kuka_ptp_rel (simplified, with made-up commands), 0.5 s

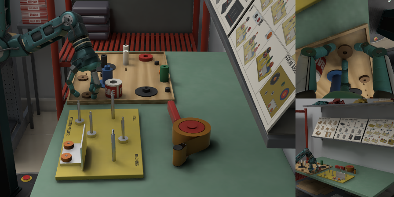R joints -20 -12 129 -28 -88 -139, 340 40 23, 0 0 -100, -89 46 0, 52, tips 0 -34 152, 30 17 152, -29 17 152. Torso joints 673. Base. Camera 1012 -1202 688, -31 84 -44, 94 35 1

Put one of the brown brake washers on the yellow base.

GRIP(39.0)
SET_thumb({thumb_x 0.0, thumb_y 7.4, thumb_z 0.0})
SET_index({index_x -4.8, index_y -2.7, index_z -0.3})
SET_middle({middle_x 6.6, middle_y -3.7, middle_z 0.0})
